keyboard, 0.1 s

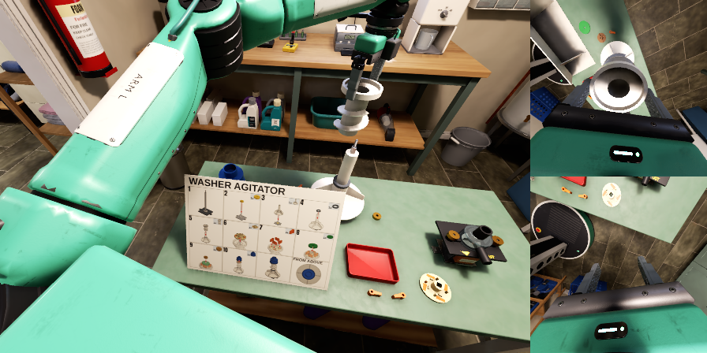R 546 360 69, -1 100 0, 94 1 35, 70. L 243 262 551, 0 100 -1, 72 1 70, 97. Base. Camera 701, 0 73 68, 100 0 0

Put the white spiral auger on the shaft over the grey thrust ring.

L> d5 s6 x6
